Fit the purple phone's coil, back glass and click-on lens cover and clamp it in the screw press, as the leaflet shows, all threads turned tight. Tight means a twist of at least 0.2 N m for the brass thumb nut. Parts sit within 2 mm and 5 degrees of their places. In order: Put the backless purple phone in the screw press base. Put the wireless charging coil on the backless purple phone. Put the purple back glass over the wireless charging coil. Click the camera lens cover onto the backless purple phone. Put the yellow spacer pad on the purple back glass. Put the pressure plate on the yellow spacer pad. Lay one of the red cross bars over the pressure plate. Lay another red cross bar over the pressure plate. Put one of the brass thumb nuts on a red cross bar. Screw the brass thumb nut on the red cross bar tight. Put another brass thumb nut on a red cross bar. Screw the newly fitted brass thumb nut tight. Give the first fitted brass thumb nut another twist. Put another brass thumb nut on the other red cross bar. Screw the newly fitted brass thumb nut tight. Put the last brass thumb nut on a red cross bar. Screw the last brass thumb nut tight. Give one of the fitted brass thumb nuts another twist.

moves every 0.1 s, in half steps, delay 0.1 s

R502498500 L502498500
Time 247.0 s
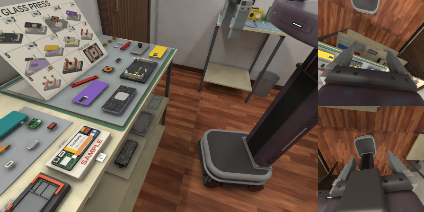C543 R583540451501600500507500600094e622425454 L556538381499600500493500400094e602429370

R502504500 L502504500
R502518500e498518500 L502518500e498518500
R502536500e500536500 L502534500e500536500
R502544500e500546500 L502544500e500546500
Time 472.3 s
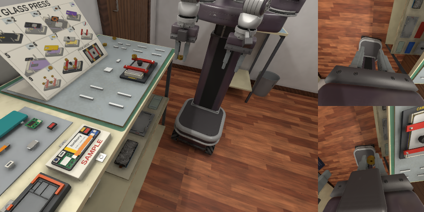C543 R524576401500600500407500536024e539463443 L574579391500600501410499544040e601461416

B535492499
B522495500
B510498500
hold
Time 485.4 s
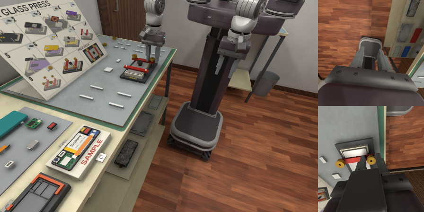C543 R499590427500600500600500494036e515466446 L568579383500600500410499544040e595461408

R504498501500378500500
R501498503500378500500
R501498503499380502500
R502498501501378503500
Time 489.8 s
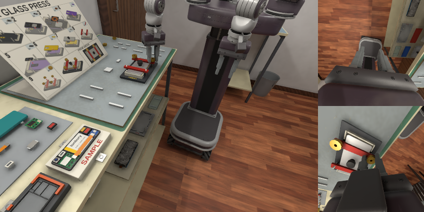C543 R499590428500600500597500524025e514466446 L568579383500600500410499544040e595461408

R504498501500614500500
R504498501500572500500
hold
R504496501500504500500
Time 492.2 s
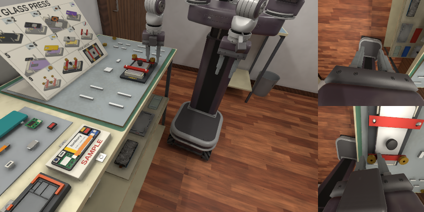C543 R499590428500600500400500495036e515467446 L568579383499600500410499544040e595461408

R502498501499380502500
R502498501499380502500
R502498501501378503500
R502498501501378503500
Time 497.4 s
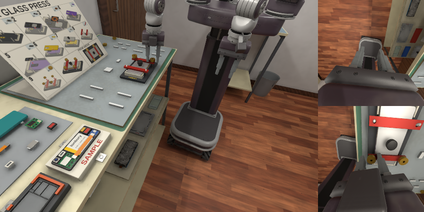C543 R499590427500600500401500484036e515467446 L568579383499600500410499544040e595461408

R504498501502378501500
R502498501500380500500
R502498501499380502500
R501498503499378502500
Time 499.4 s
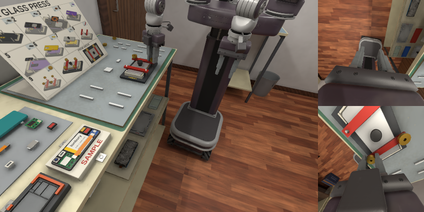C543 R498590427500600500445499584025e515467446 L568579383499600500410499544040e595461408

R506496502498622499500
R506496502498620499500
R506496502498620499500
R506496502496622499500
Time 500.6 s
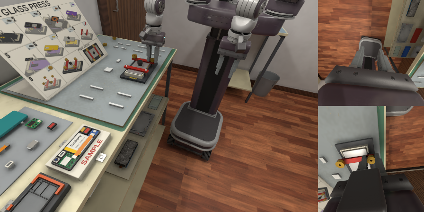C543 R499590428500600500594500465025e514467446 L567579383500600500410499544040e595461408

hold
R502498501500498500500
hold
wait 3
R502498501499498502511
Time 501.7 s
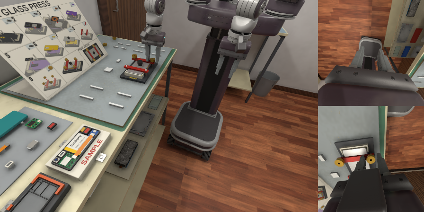C543 R499590427500600500600500495036e514466446 L568579383499600500410499544040e595461408

R501498503501382503500
R502498501502380501500
R503498499502392501464
R502498501500430500500
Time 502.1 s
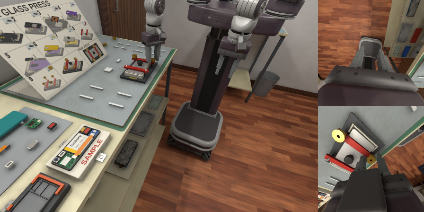C543 R499590427500600500576500565036e514467446 L568579383499600500410499544040e595461408

hold
hold
R502498501500506500500
R502498501500534500500
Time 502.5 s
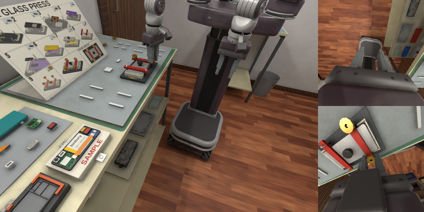C543 R499590427500600500561500579024e514467446 L568579383499600500410499544040e595461408

R502498501500566500500
R502498501500584500500
R502498501498582499500
R501498503497554501500
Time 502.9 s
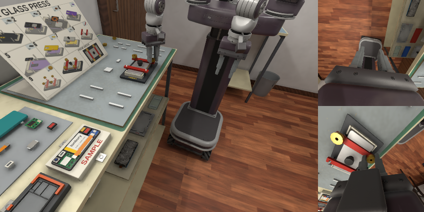C543 R499590427500600500593500538025e514467445 L568579383499600500410499544040e595461408

hold
hold
hold
R502498501500502500511
hold
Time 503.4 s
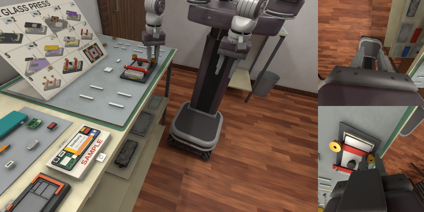C543 R499590427500600499596500529025e514466446 L568579383499600501410499544040e595461408

hold
hold
R502494501
R501486503
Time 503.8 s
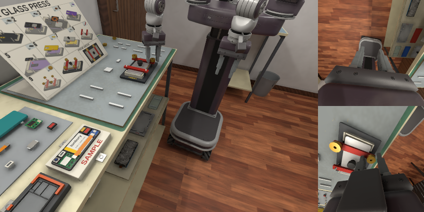C543 R499590427500600499596500528036e514466446 L568579383499600500410499544040e595461408

R499478504500490500500
R492474505500474500500
R482478508502450501503
R470486512502422501500
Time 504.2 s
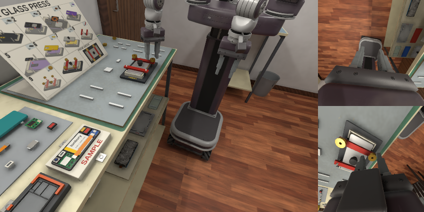C543 R496585428500600500589500546039e515463448 L568579383499600500410499544040e595461408

R461492513502404501500
R458496516500400500500
R458498516499396502500
R459498517501396503500
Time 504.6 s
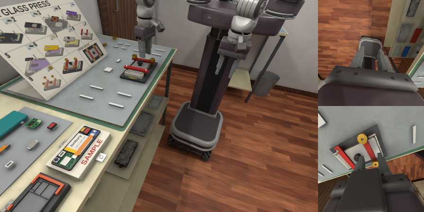C543 R489585431501600499544500590039e511463451 L568579383499600501410499544040e595461408

R460498515501396503500
R460498515502398501500
R465502514502410501500
R472508511501428503500
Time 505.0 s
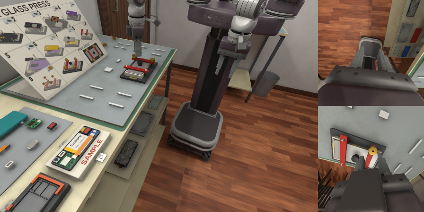C543 R479585433501600500471500596039e506465454 L568579383499600500410499544040e595461408

R485514507499454502500
R495518502499480502500
R501518503
R502512501
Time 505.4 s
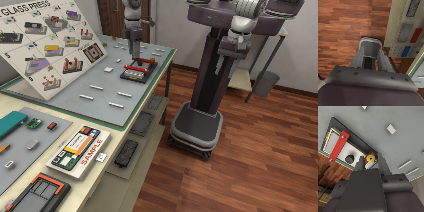C543 R476589435500600500445500584039e502469454 L568579383499600500410499544040e595461408

R502506501500500500500
hold
hold
hold
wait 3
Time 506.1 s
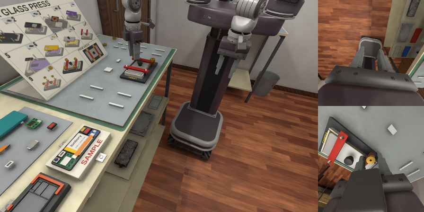C543 R476590435501600500445501584039e502470453 L567579383500600500410499544040e595461408

hold
hold
R504496500500500500461
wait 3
R502498501499506502500
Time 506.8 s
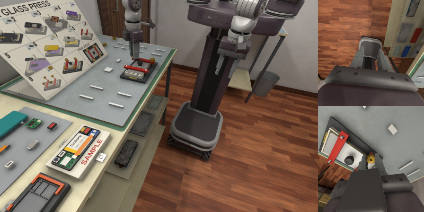C543 R476590434501600500445501584025e502470453 L567579383500600500410499544040e595461408

R502498501500542500500
R502498501500582500500
R502498501500602500500
R502498501500604500500
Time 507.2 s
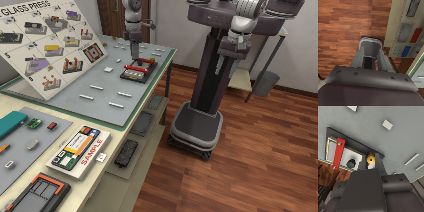C543 R476590434500600500482500598025e502470453 L568579383499600500410499544040e595461408

R502498501500604500500
R502498501498604499500
R502498501498604499500
R502498501498608499500
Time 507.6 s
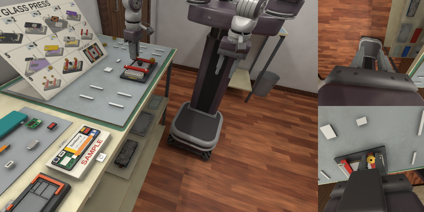C543 R476590434500600500554500584026e502470453 L568579383500600500410499544040e595461408

R504498501500606500500
R504498501500600500500
R504498501500566500500
hold
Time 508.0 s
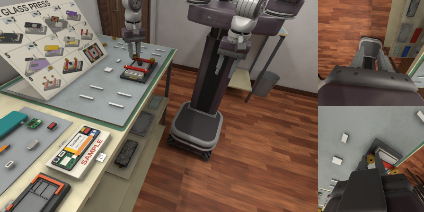C543 R476590434500600500596500528025e502470453 L567579383500600500410499544040e595461408

hold
hold
R504498501499502502511
hold
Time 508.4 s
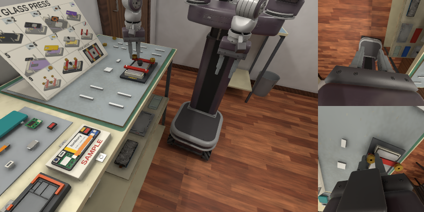C543 R476590434500600500597500523027e502470453 L567579383500600500410499544040e595461408

hold
hold
R500494500
R502486501
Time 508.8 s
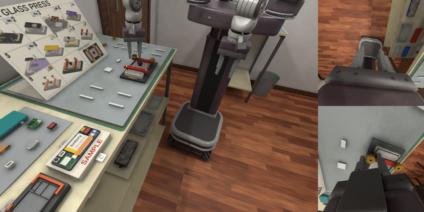C543 R476590434500600500597500523036e503470453 L567579383500600500410499544040e595461408

R500474504500498500500
R494464510500494500500
R480464524500486500500
R464472544500476500500
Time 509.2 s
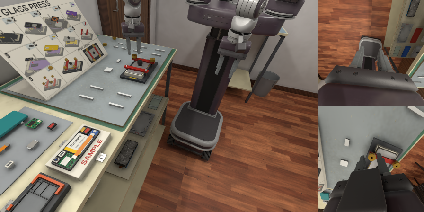C543 R474584437500600500596500528036e503465457 L568579383499600501410499544040e595461408

R446482563500466500500
R430494578502458501500
R422504588502452501500
R417506593502450501500
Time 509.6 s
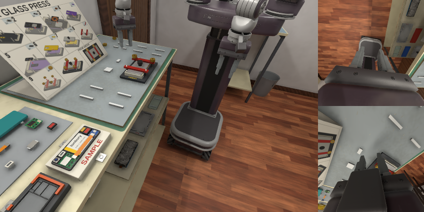C543 R460582452500600499584500554036e496466467 L568579383499600500410499544040e595461408

R419506593502450501503
R419504593501450503500
R420506591501452503500
R420506591504450501500
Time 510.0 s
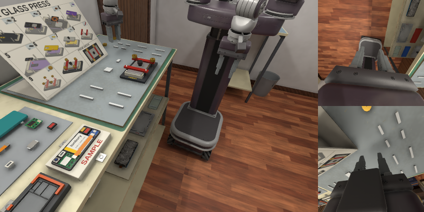C543 R442584471501600499559501581039e487473479 L568579383499600500410499544040e595461408

R425508585504454501500
R435512576501460503500
R453516557501470503500
R470518534501482503500
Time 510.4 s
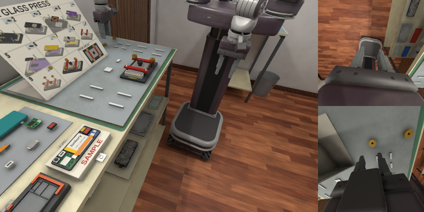C543 R428587486501600499533500594039e480483488 L567579383499600500410499544040e595461408

R485518518501490503500
R495512507
R501506503
hold
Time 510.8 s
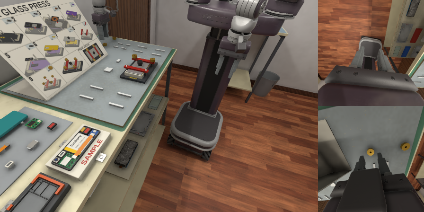C543 R426590489500600500529500596039e479487489 L568579383499600500410499544040e595461408

hold
hold
R503498499
hold
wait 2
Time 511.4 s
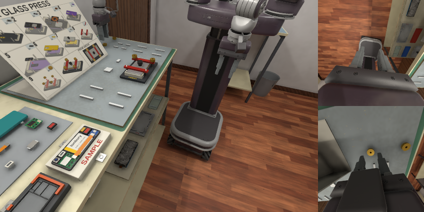C543 R426590488500600500529500596039e479487489 L567579383500600500410499544040e595461408

R502502501
R502510501
R500520500
R497526501
R498530499
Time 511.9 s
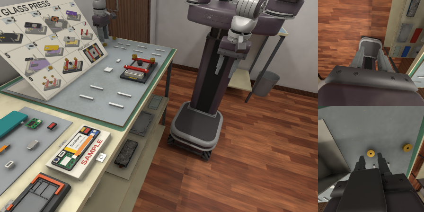C543 R426594488500600500529500596039e478490489 L568579383499600500410499544040e595461408

R500530500
R502526501
R504518501
R504508501
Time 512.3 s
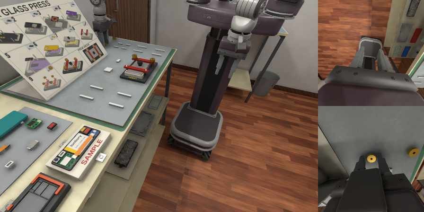C543 R425600488500600500529500596039e477495489 L567579383500600500410499544040e595461408

R504504501
hold
hold
hold
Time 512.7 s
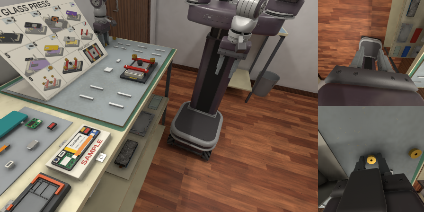C543 R425601488500600500529500596039e476496489 L568579383499600500410499544040e595461408

R502500501500500500461
hold
hold
R503500499
hold
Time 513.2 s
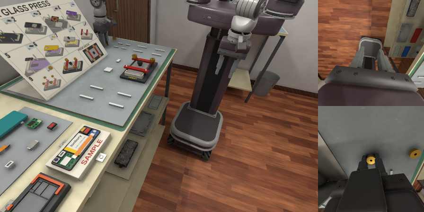C543 R425601489500600500529500596025e476496489 L568579383499600500410499544040e595461408

hold
R503492499
R503480499
R502460501
R505444498500498500500
R515436489500490500500
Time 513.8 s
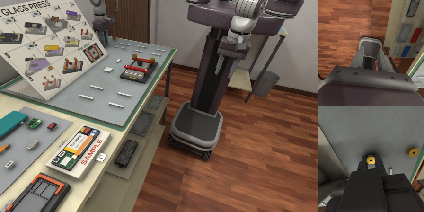C543 R425596488500600500529500596025e478490489 L567579383500600500410499544040e595461408

R528438472500478500500
R545454449501462498500
R565470426501446498500
R578482408500430500500
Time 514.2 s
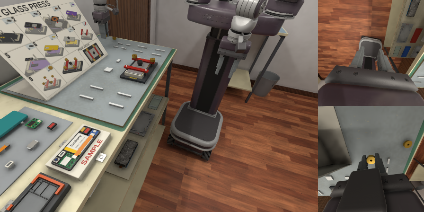C543 R432585480500600500508500600025e484477483 L568579383500600500410499544040e595461408

R586490398500422500500
R587492390501420498500
R584492387501418498500
R574494380499418497500
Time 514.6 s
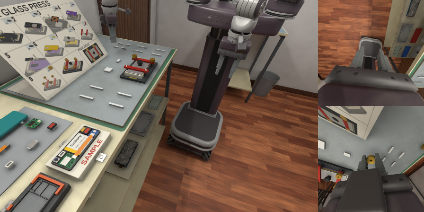C543 R449583458499600501453499588025e493470469 L568579383500600500410499544040e595461408

R564494377499420497500
R560492371498418499500
R554492371498420499500
R546498385498430499500
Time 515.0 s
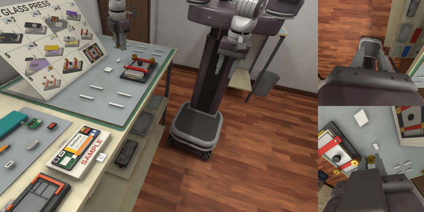C543 R462582432500600501412499547025e500469454 L567579383500600500410499544040e595461408

R539506404498440499500
R528512433498458499500
R518516460498474499500
R507516481497488501500
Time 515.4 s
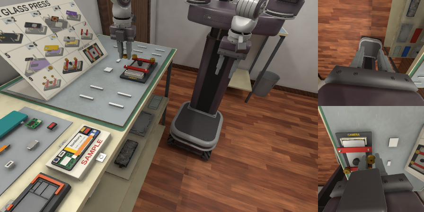C543 R469584415501600501401500511025e503474445 L568579383500600500410499544040e595461408

R503510493499496502500
hold
R502500501
hold
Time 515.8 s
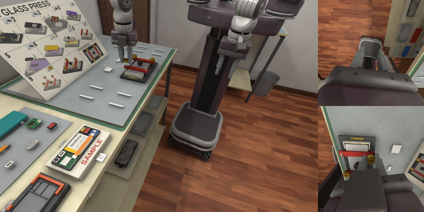C543 R470586413500600500400500507025e503475444 L568579383500600500410499544040e595461408

hold
hold
R504496501
hold
hold
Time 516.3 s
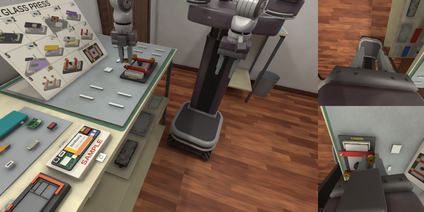C543 R470586413500600500400500507025e503475444 L567579383500600500410499544040e595461408

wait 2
R501500503
R501502503
R503504503
R504506501
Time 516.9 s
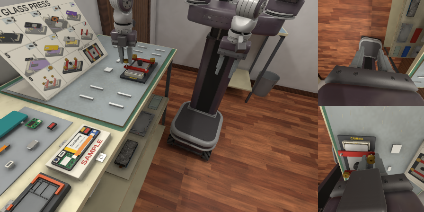C543 R470587413500600500400500507025e503476444 L567579383500600500410499544040e595461408

R504508501
R502508501
R502506501
R502506501
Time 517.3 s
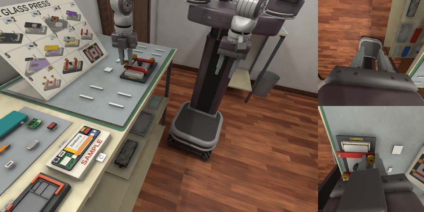C543 R470589413500600500400500507025e502477443 L568579383500600500410499544040e595461408

R502504501
hold
R504498501
hold
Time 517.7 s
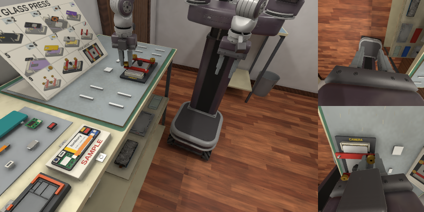C543 R469590413500600500400500507025e502478443 L567579383500600500410499544040e595461408

hold
R504498501500544500500
R504498501498588499500
R504498501498606499500
R504498501498608499500
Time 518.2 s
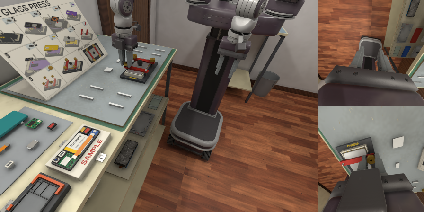C543 R469590413500600500412500547025e502478443 L568579383500600500410499544040e595461408

R504498500498608499500
R504498500498608499500
R504498500498606499500
R504498500498608499500
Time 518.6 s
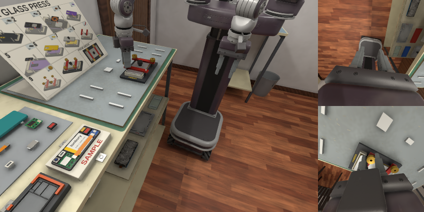C543 R470590413500600501481499598025e502478443 L567579383500600500410499544040e595461408

R504498500496608499500
R504498500496608499500
R504498500498610499500
R504498500497608501500
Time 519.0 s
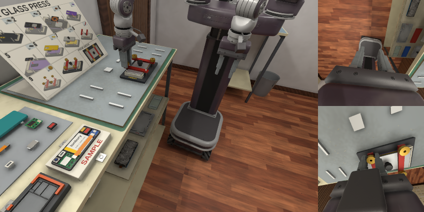C543 R470590413500600501558499582025e502478443 L567579383500600500410499544040e595461408

R504498500497608501500
R503498499497608501500
R503498499497608501500
R503498499497608501500
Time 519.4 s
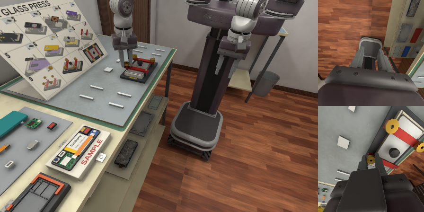C543 R469590413500600501597500525025e502478443 L567579383500600500410499544040e595461408

R503498499497608501500
R503496499497600501500
R503496499497564501500
hold
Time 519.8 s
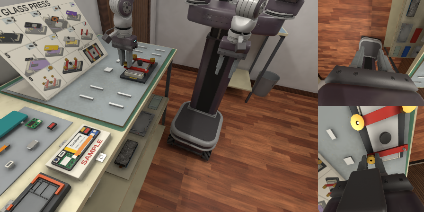C543 R469590413500600501587500451025e502478443 L567579383500600500410499544040e595461408

hold
hold
R504496501500450500511
R504496501500402500500
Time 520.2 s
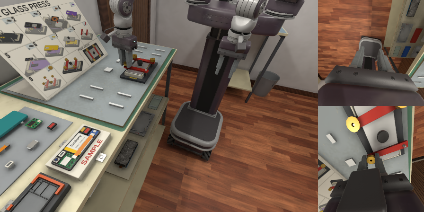C543 R469590413500600501592500462036e502478443 L567579383500600500410499544040e595461408

R504498501499380502500
R502498501499378502500
R502498501500378500500
R502496501500378500500
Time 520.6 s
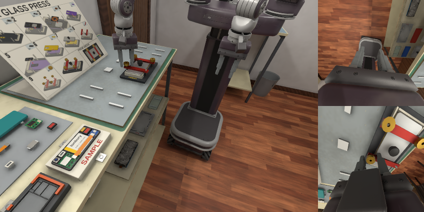C543 R470590413500600500588500548036e502478443 L568579383499600500410499544040e595461408

R502498501500380500500
R502498501502380501500
R502498501501380503500
R502496501499378502500
